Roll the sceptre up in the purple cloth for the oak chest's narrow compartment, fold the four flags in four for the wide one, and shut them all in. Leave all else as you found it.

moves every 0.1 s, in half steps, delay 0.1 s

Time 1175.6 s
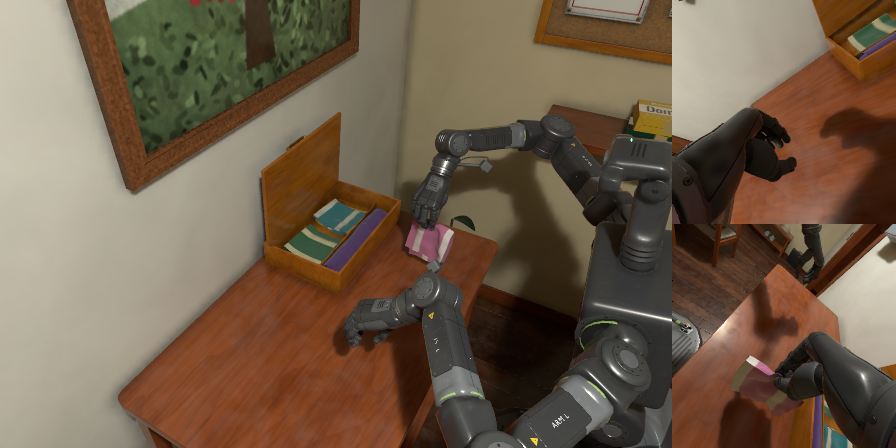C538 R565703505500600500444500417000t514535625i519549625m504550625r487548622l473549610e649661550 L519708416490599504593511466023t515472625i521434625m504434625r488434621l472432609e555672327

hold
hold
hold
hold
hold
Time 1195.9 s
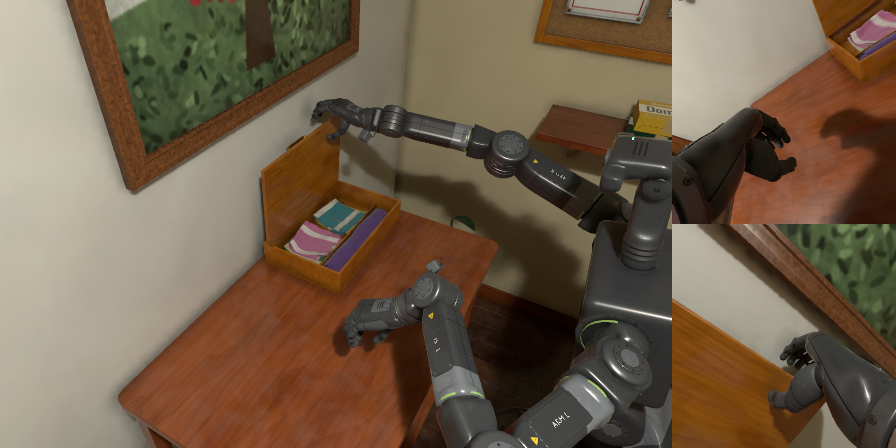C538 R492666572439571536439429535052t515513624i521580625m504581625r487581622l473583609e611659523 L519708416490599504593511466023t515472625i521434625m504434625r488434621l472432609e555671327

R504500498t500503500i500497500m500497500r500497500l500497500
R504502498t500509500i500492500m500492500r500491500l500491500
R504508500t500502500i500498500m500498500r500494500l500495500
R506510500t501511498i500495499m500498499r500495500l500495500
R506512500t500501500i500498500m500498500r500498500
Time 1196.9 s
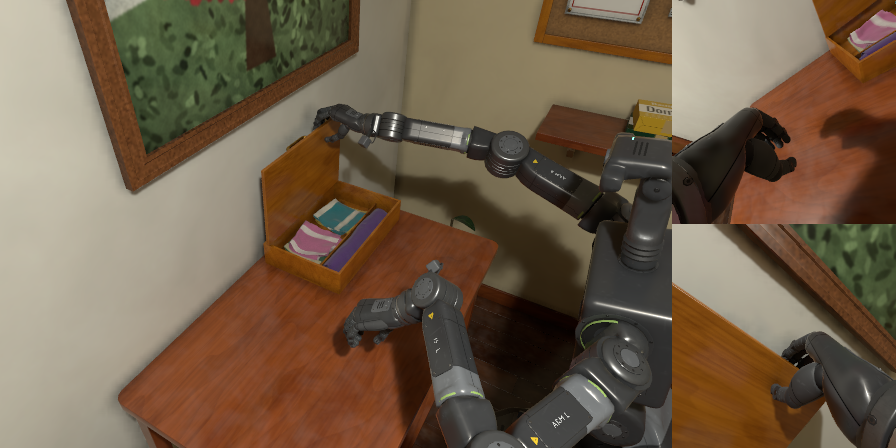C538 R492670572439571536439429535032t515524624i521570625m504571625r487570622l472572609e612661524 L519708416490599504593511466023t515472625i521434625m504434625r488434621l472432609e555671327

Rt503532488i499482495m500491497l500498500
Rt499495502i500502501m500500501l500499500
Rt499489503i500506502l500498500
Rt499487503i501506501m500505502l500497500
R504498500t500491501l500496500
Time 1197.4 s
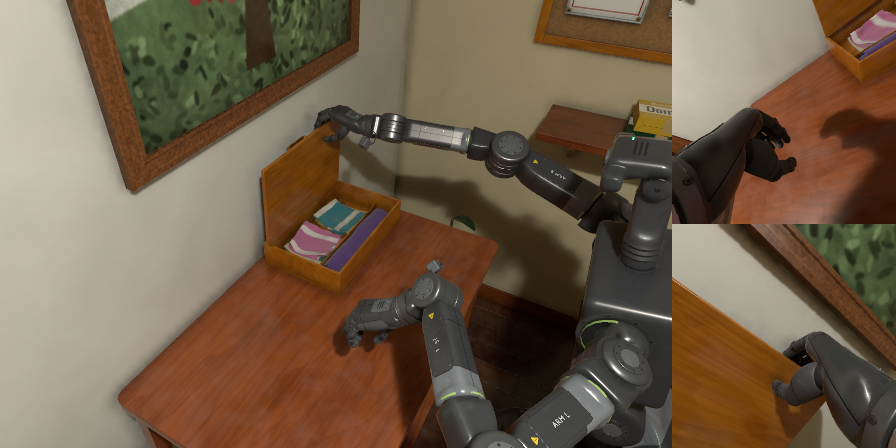C538 R492671572439571536438430535027t515527624i521569626m504568625r487570622l472574609e612661524 L519708416490599504593511466023t515472625i521434625m504434625r488434621l472432609e555671327

R510498497t500499500i500501500
R516498493498500500500t500502500i500499500l501496500
R523498489498500498500
R527500486498502498500t500502500l501495500e531478520
R529502486496502498500
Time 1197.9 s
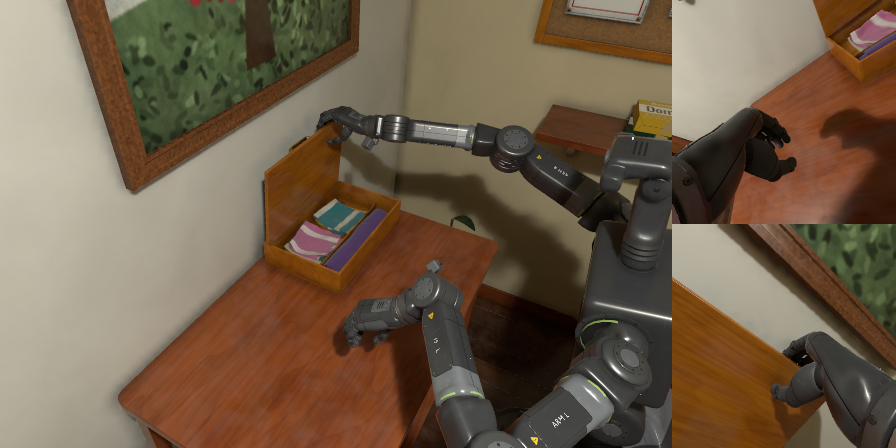C538 R495671570440572535438430535030t515524625i521570625m504569625r487570622l472573609e615659528 L519708416490599504593511466023t515472625i521434625m504434625r488434621l472432609e555671327

R529502486496500496500
R529504484496500496500l501496499
R529504484498500496500l501496499
R529504486496500496500
R529504486l500497500
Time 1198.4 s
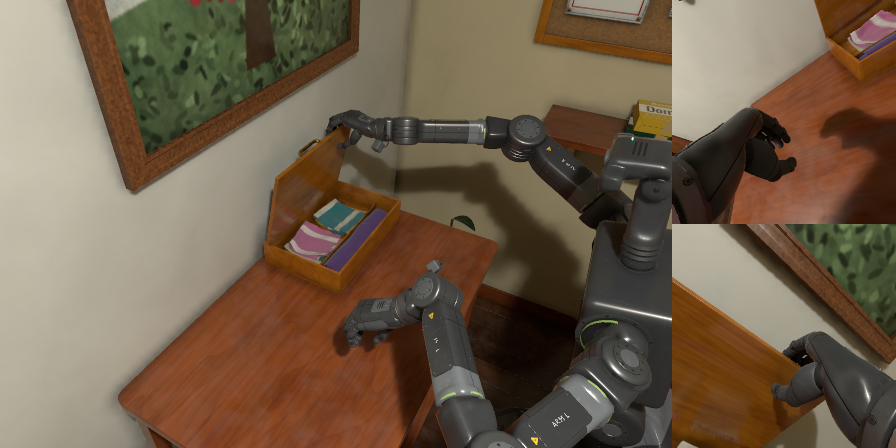C538 R501673566443575534435434537030t515525625i521569625m504569625r487570622l473570609e623654533 L519708416490599504593511466023t515472625i521434625m504434625r488434621l472432609e555671327

R529506486
R529508486l500498500
R527508486l500498500e523492511
R527510486
R527510486l499499500
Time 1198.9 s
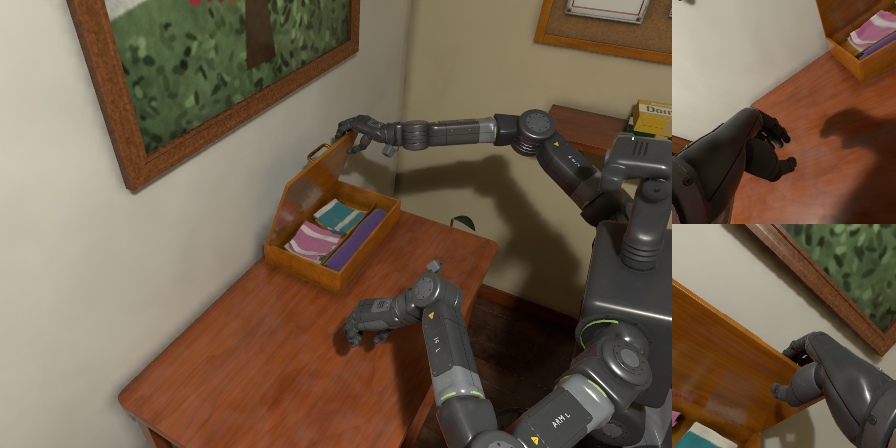C538 R508675562443575533435434538030t515525625i521569625m504569625r487570622l473570609e630652538 L519707416490599504593511466023t515472625i521434625m504434625r488434621l472432609e555671327

R527512488
R523510489
R516508493
R510502497500500502500
hold
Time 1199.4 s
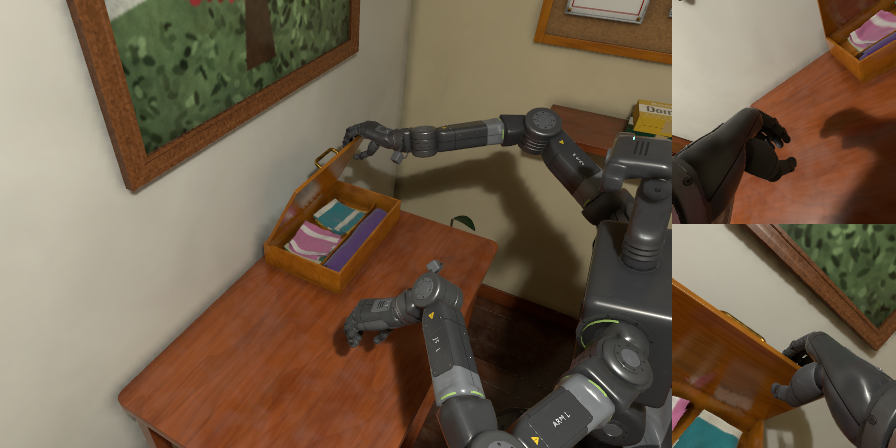C538 R513678559443575533435434538030t515525625i521569625m504569625r487570622l472571609e636653541 L519708416490599504593511466023t515472625i521434625m504434625r488434621l472432609e555671327

hold
R502498500
Rl500499500
R508502496
R514508493
R523514489502500502500
R527518486
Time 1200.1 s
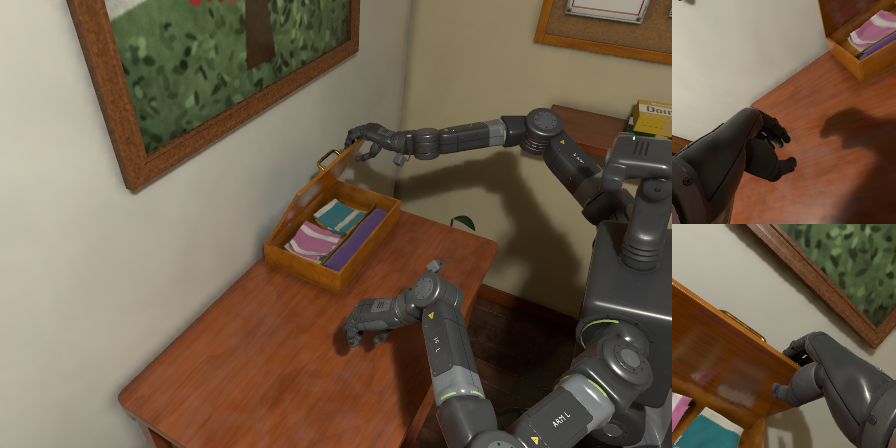C538 R515679558443575533435434537030t515525625i521569625m504569625r487570622l473571609e637653542 L519708416490599504593511466023t515472625i521434625m504434625r488434621l472432609e555671327

R529520486
R529522486500500502500i500499500m500499500
R527522486e515512511
R525524486502500502500e515508509
R525524486502500502500i499498500l500501500
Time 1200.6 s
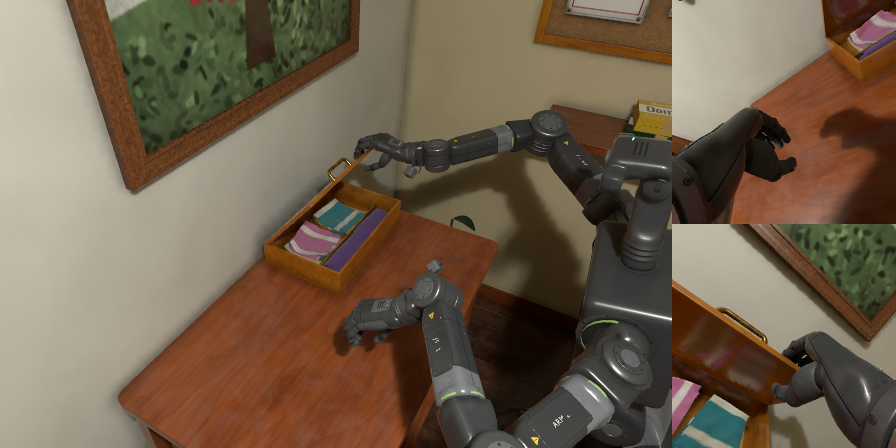C538 R522685554441573534436432537030t515525625i521570626m504570625r487570622l473570609e642657546 L519708416490599504593511466023t515472625i521434625m504434625r488434621l472432609e555671327

R525524487
R523528487500500502500m500498500
R521528489
R521530489502500502500i500498499
R521530489m500499499
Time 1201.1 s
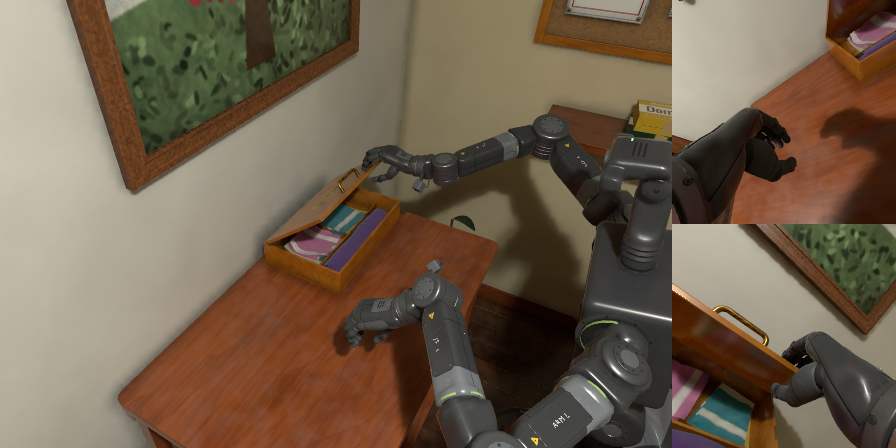C538 R527692551440572535438430536029t515525625i520569626m504569626r487570622l473571609e646661549 L519707416490599504593511466023t515472625i521434625m504434625r488434621l472432609e555671327

R519532491502500504500e506518506
R517530491
R517534491502500504500i501499500
R516532493502500504500i501500500
R514534493504500504500
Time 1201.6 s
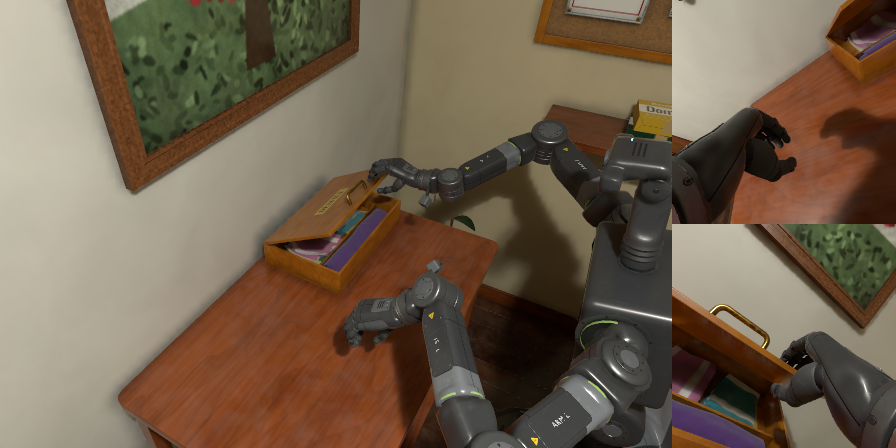C538 R531701549438569536440428535029t515525625i521568625m504568625r487570622l473571609e648666551 L519708416490599504593511466023t515472625i521434625m504434625r488434621l472432609e555671327

R512532493504500504500
R510526495502500504500
R508518496e496512500
R506510498500500502500m501500501e500500500
hold
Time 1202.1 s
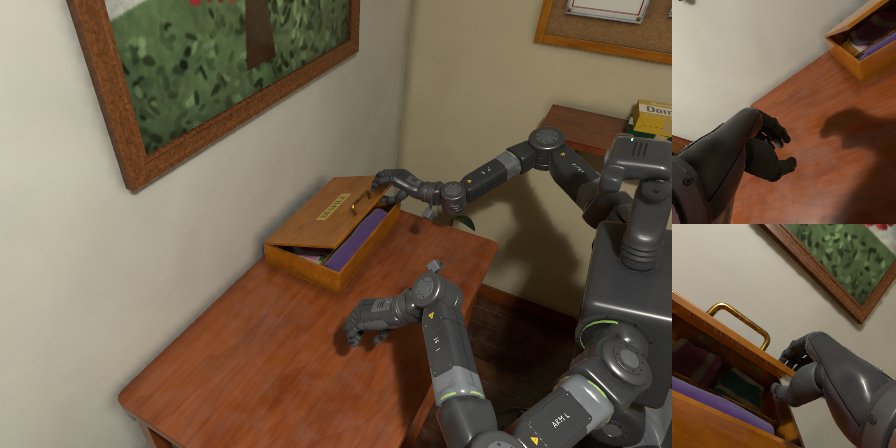C538 R534708548435567537442425533029t515525625i521569625m504568625r487570622l473571609e649672552 L519707416490599504593511466023t515472625i521434625m504434625r488434621l472432609e555671327

hold
Ri499500501
hold
Rm499500500
R500496500
Ri500500499
hold
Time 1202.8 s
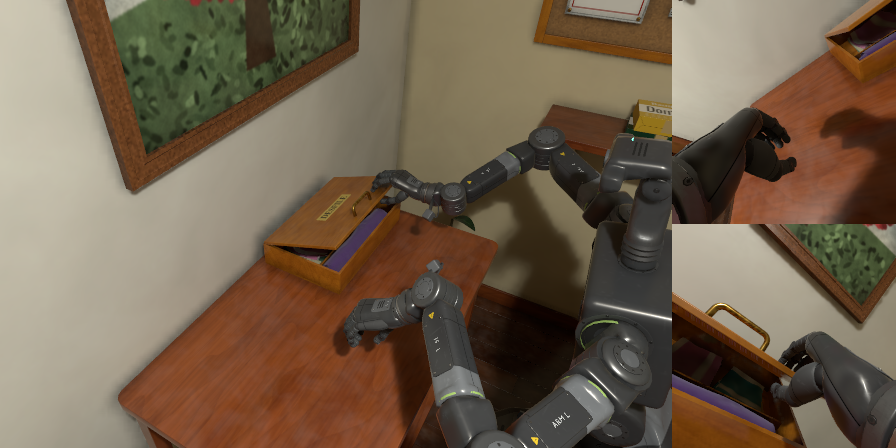C538 R534708548435566537443425533029t515525625i521569626m504569626r487570622l473571609e649671552 L519708416490599504593511466023t515472625i521434625m504434625r488434621l472432609e555671327

hold
hold
R502498498500500498500t500498499i500502500m500502499r500502500l500502500
R504500498498500496500t500492499i500508500m500508499r500507500l500508500
R506502496495500492500t500489500i500511501m500511500r500511500l500509500
R510504497495500490500i500509500l500508500
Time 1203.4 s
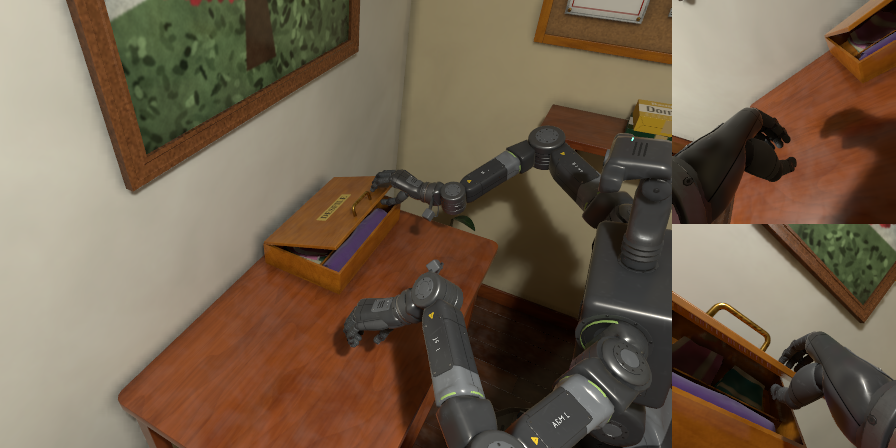C538 R534709547437568537441427534038t515521624i521573625m504573625r487574622l473576609e649671551 L519708416490599504593511466023t515472625i521434625m504434625r488434621l472432609e555671327

R510504495495500490500l500505500
R508504495493500490500
R508504495493500490500
R508506496495500488500
R510506497495500488500
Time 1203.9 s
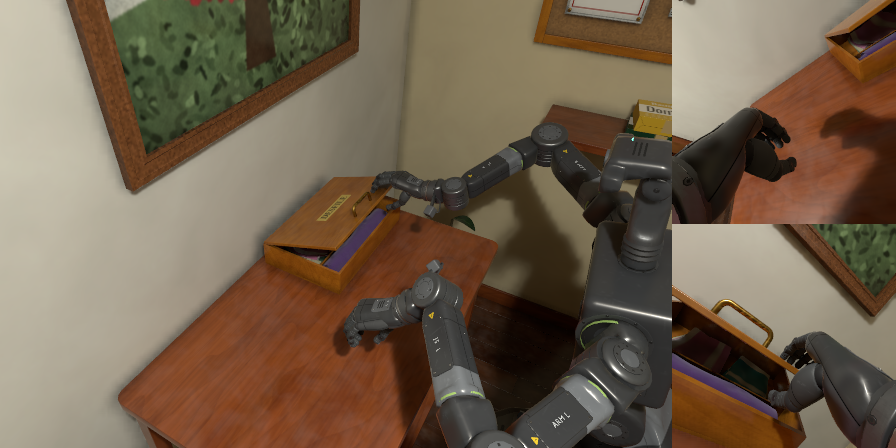C538 R536711546444576533434435538052t515514625i521581625m504581626r487581622l473583609e649668551 L519708416490599504593511466023t515472625i521434625m504434625r488434621l472432609e555671327

R508504495493500490500
R508504496495500492500
R506502496496500494500i501499500m500499499
hold
hold
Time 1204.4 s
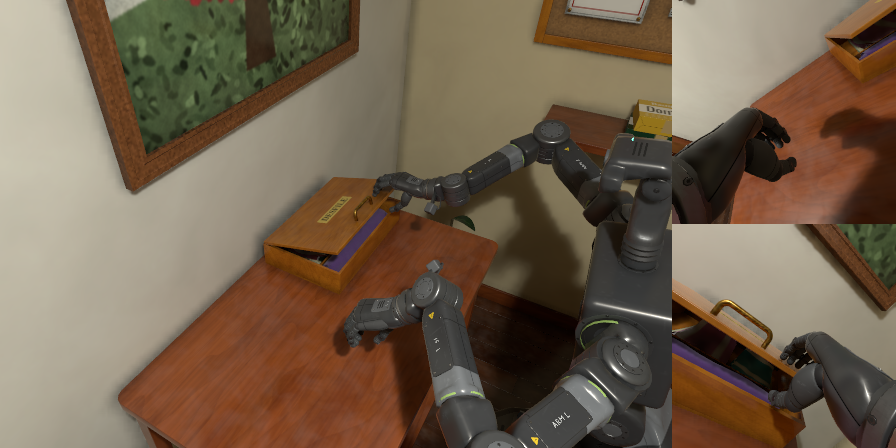C538 R538712545450582529429442541052t515514625i521581625m504581625r487581622l473583609e650666551 L519708416490599504593511466023t515472625i521434625m504434625r488434621l472432609e555671327

hold
R504502500498500498500
R504504498496500496500
R506506498496500492500i499499501
R506508498495500490500
R506510496495500490500e494488496
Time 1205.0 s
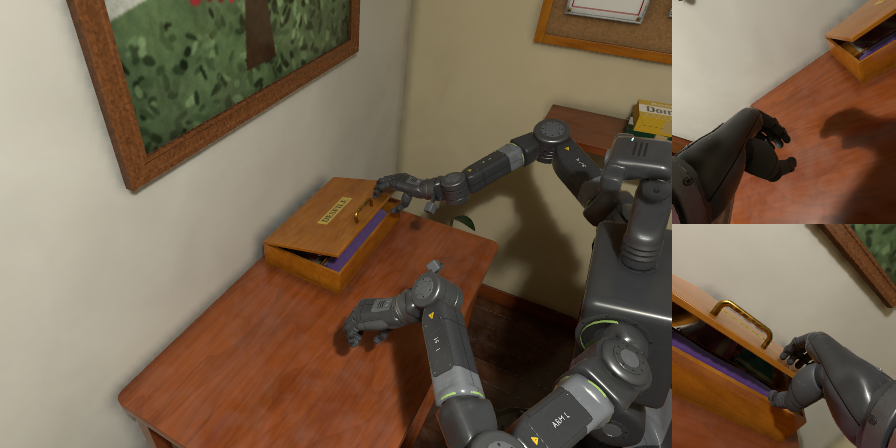C538 R538714545454584527427446542052t515513625i521581626m504581625r487581622l473583609e650665551 L519708416490599504593511466023t515472625i521434625m504434625r488434621l472432609e555671327

R506510496495500490500e494488496
R506508496495500490500m500500501e494488496
R506510498493500490500i500498499e494490496
R506510498495500492500
R506510498496500494500
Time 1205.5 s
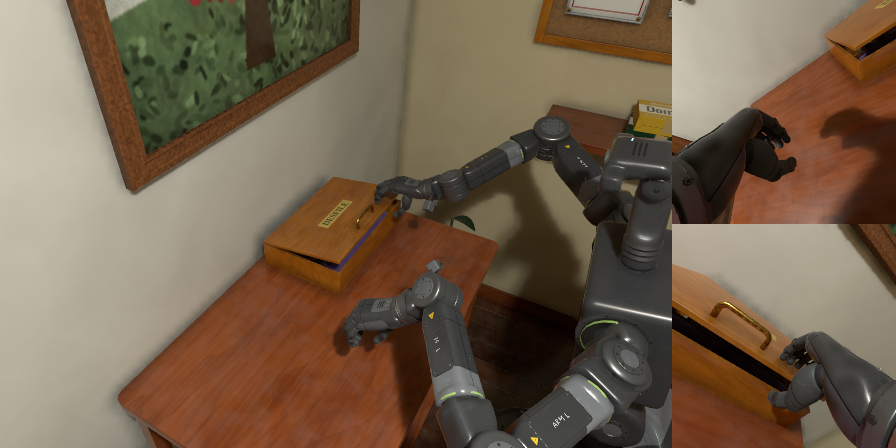C538 R540717544462590522422456545052t515513625i521580626m504581626r487581622l473583609e649663550 L519707416490599504593511466023t515472625i521434625m504434625r488434621l472432609e555671327

R506514498496500494500i500501500
R504514498496500494500m500499499
R504512500496500492500
R504512498495500492500m500498499
R502510498
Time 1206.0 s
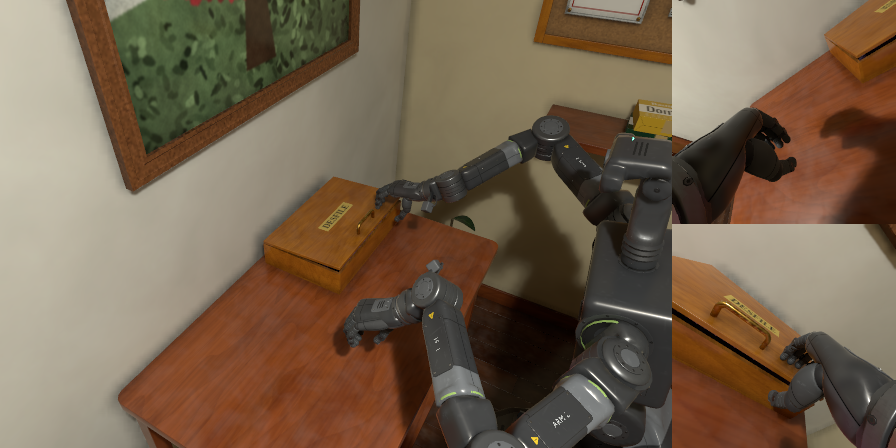C538 R541721543468593519420463546052t515513625i521580625m504581625r487581622l473583609e648662550 L519708416490599504593511466023t515472625i521434625m504434625r488434621l472432609e555671327

R502512498498500498500
R502510500498500498500
R502506500
R502504500
Rm501499501
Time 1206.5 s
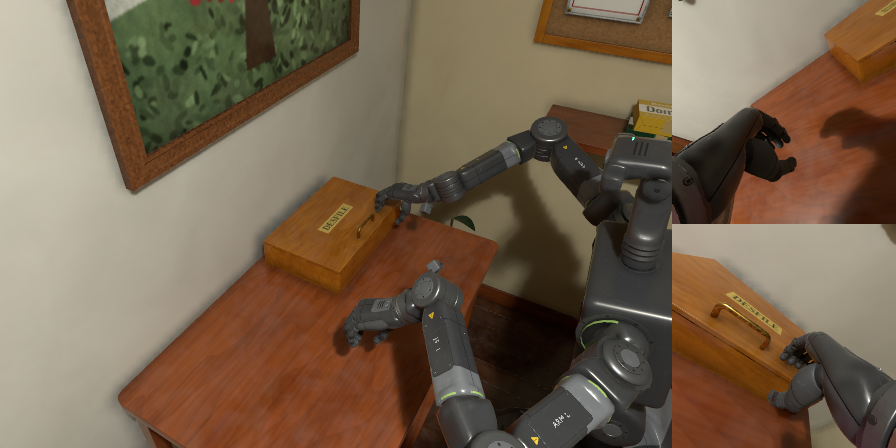C538 R541724543470594517419465547052t515513625i521580625m504580625r487581622l473583609e647663549 L519707416490599504593511466023t515472625i521434625m504434625r488434621l472432609e555671327

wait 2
R504494498498500498500t500494500i500506500m500505501r500505500l500506500 Lt500505500i500495500m500495500r500495500l500494500
R506486498t500489500i500511500m500513501r500511500l500510499 Lt500511500i500489500m500489500r500489500l500489500
R508474496498500498500t500484500i500516500m500519500r500516500l500513497 Lt500516500i500485500m500484500r500488500l500486500
R510462497t500482499i500514500m500519499r501515499l500513494e506474494 Lt500518500i500483500m500483500r500486500l500483499e500500498
R512458495500500498500t500484498i500515499m500515499r501512500 Lt500518500i500482500m500482500r500483500l501485498
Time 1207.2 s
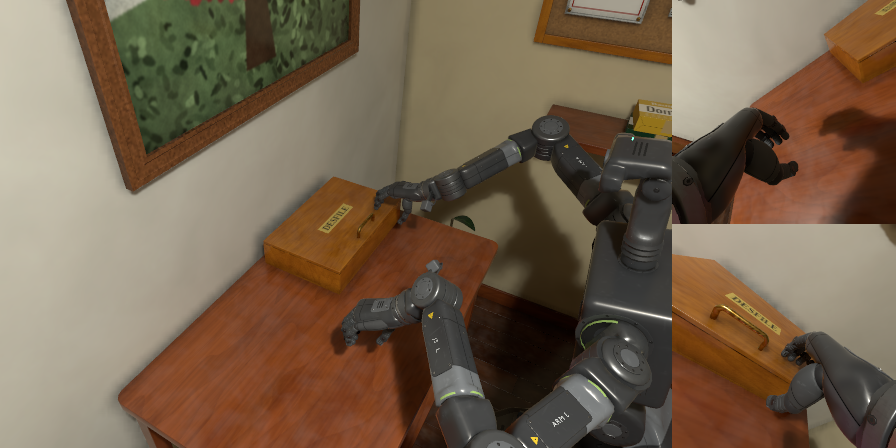C538 R542722543471594517418467547073t515504625i521591626m504592626r487591622l473593608e648662549 L519708416490599504593511466042t515481625i521424626m504424625r487424622l472422610e555671327

R514460495498500496500r500508500l499507496 Lt500519500i500482500m500482500r500480500l501486497
R518466493498500496500r500506500l499506497 Lt500518499i500485500m500482500r500480500l500488495
R522468493498500496500r500504500l499506497 Lt500514498i500490499m500486500r500485500l499489494
R528474494498502496500 Li500493498l500493496
R533478492496502496500 Ll499494497
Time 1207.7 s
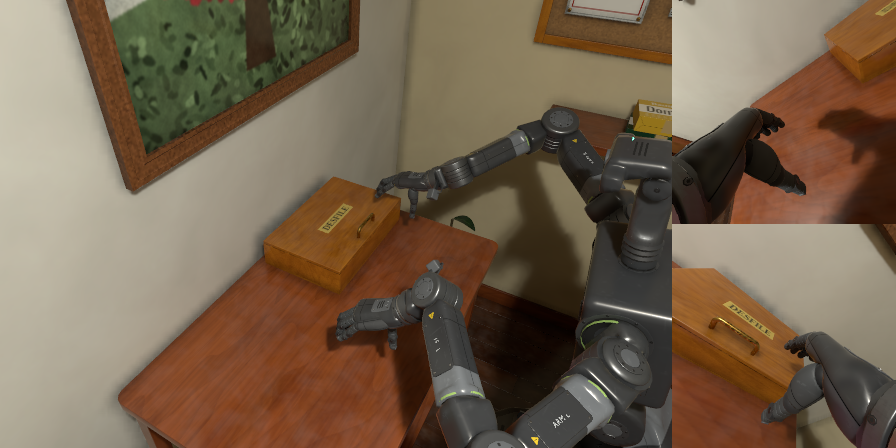C538 R546712541474595516418470548096t515488623i521605624m504607625r488606622l472602603e652656549 L519708416490599504593511466096t515509624i521398625m504397626r487397622l473402606e555671327

R535482490496500496500 Ll499495497
R535484490498500496500
R535486490498502496500
R537486492498502496500e524488499
R535484490498500496500
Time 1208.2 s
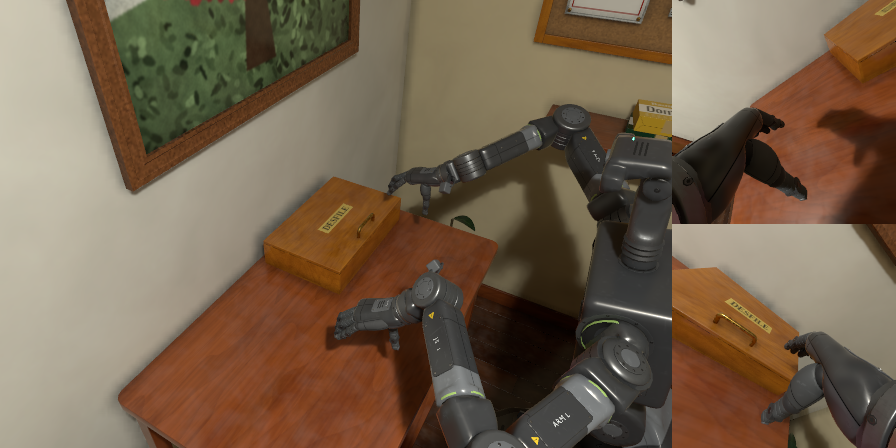C538 R554708539477596514417474550096t515488623i521605624m504607625r488607622l472604602e659654550 L519708416490599504593511466096t515512623i521399626m504394626r487394622l472399604e555671327

R535484490496500496500
R537484490496502496500
R537486490498502496500
R535484490498502496500
R535484490498500496500
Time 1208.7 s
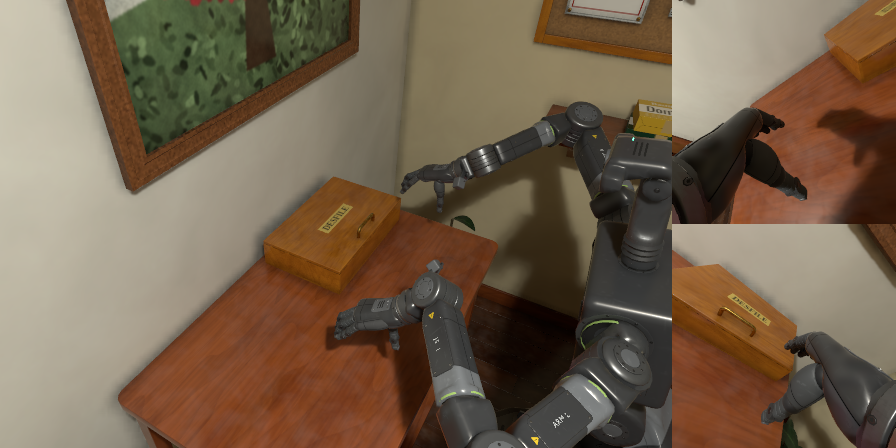C538 R564705537481597512417478551096t515488623i521605624m504607625r488607622l472604602e666653550 L519707416490599504593511466096t515512623i521399626m504394626r487394622l472399604e555671327

R535486490496500494500
R535486492
R528488494498502496500
R520490495e514492497
R512494497
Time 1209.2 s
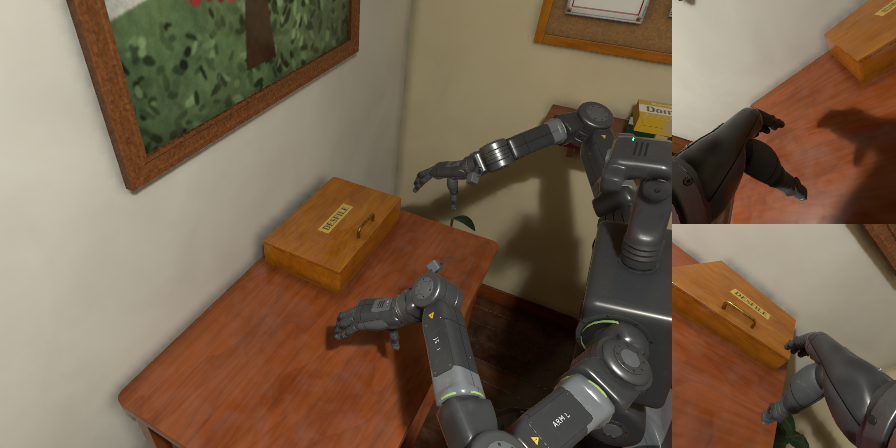C538 R572701534485598510417482552096t515488623i521605624m504607625r488607622l472604602e672653551 L519707416490599504593511466096t515512623i521399626m504394626r487394622l472399604e555671327

hold
hold
hold
hold
hold
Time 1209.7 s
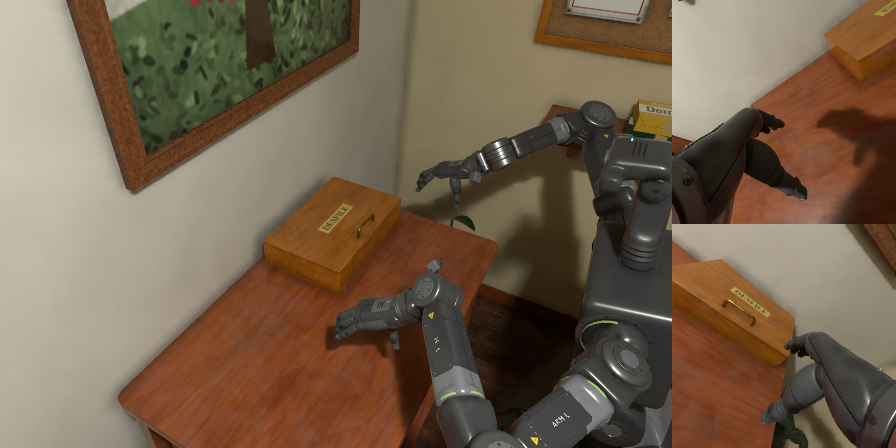C538 R573701534485598510417482552096t515488623i521605624m504607625r488607622l472604602e673652550 L519708416490599504593511466096t515512623i521399626m504394626r487394622l472399604e555672327

hold
hold
hold
hold
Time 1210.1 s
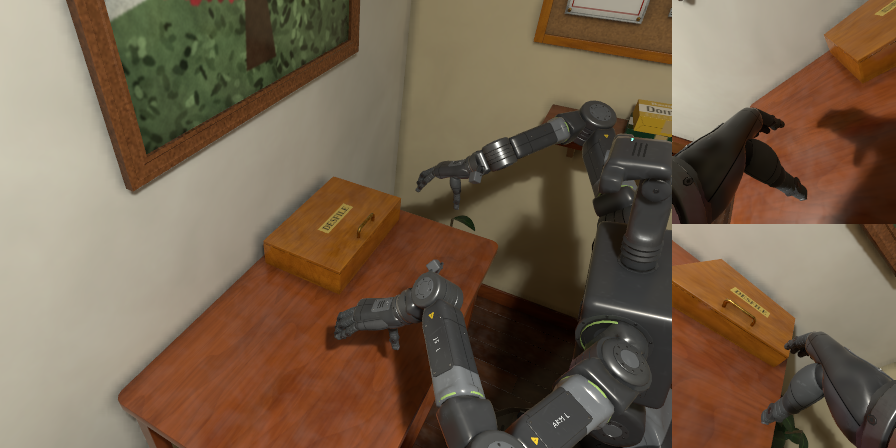C538 R573701534485598510417482552096t515488623i521605624m504607625r488607622l472604602e673652550 L519708416490599504593511466096t515512623i521399626m504394626r487394622l472399604e555672327

hold
hold
hold
hold
hold
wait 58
done
